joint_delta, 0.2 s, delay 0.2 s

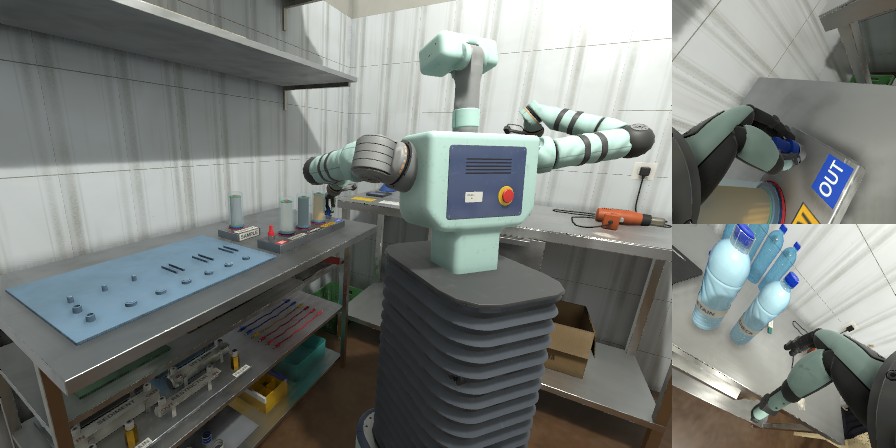R joints 110 139 -81 135 -140 118 -145, 269 -506 313, 0 0 -100, 50 -87 1, 81, tips 13 -10 103, 18 89 104, 3 90 105. L joints 80 32 -73 59 69 -75 94, 683 142 58, 1 -4 -100, -95 -32 0, 16, tips 12 -25 104, 21 -52 105, 6 -53 105. Torso joints 255. Base. Camera -661 590 393, 91 -33 -26, -33 -94 3

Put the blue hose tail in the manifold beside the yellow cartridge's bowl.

L499500500500500503494504t500502500i500497500m500497500 B500500500
